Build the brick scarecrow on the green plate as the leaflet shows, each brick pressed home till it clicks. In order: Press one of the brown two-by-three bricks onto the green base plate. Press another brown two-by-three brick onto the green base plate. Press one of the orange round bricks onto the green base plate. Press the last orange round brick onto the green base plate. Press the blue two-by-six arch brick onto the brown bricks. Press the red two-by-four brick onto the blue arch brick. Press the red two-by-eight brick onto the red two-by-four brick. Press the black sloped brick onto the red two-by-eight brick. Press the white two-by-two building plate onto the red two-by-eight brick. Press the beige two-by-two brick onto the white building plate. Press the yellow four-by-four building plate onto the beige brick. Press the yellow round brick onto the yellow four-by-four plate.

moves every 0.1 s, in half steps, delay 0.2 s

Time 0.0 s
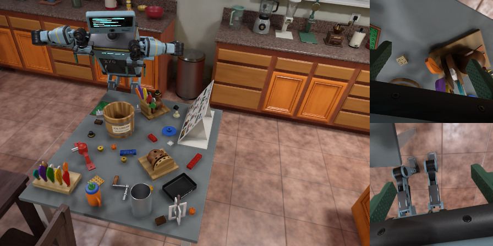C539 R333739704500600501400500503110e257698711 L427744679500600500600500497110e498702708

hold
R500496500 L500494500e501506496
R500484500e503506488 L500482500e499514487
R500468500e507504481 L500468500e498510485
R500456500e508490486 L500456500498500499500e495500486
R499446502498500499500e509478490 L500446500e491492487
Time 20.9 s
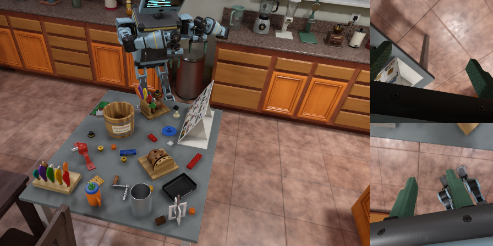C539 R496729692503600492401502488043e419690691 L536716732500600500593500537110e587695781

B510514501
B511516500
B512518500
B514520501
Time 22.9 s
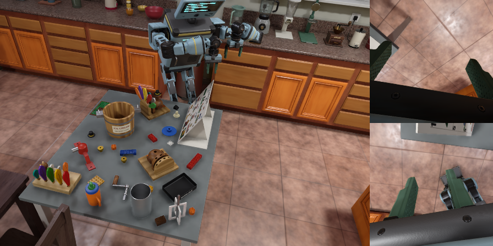C539 R563728678503600492401502487043e486690676 L603716719500600500592500538110e653695767

B527540501
B527540501
B528540501
B528540501
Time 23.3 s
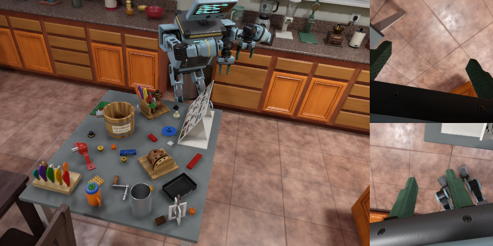C539 R584729674503600492401502486043e507690672 L624716715500600500592500539110e674695764

B528540501
B528540501
B528540501
B527540501
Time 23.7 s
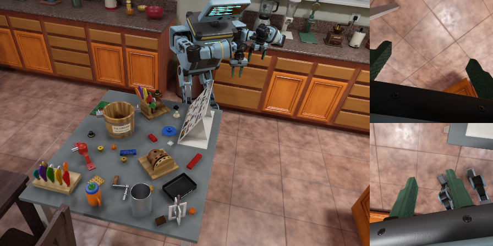C539 R606729669503600492401502486043e528690667 L645716710500600500592500539110e695695759

B527539501
B526538501
B526538501
B526537501
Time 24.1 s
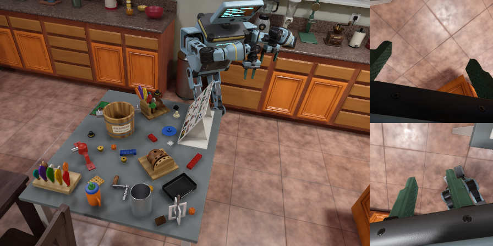C539 R627729665503600492401502486043e550690663 L666716706500600500592500539110e716695756

B525536501
B524535501
B524535501
B523533501
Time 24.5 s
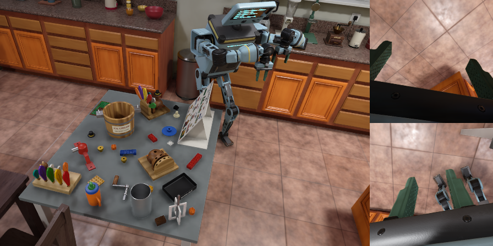C539 R647729661503600492401502486043e569690659 L686717703500600500592501539110e735695752

B522532500
B521531500
B520529501
B519527501
